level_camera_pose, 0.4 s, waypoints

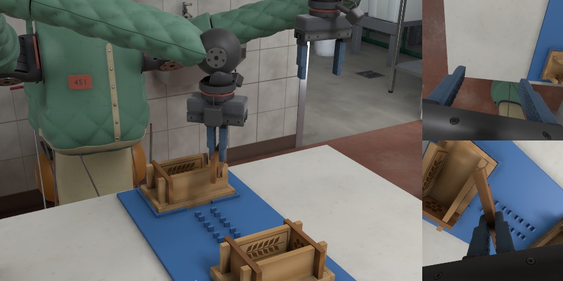R 12 455 958, 0 100 0, 97 0 -23, 9. L 234 328 1109, 0 100 0, -94 0 -34, 76. Camera 597, 0 41 91, 100 0 0
R503614489500600500597500477009 L559582527500600500406500466076

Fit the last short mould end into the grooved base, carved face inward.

R502614507500600500594500534000
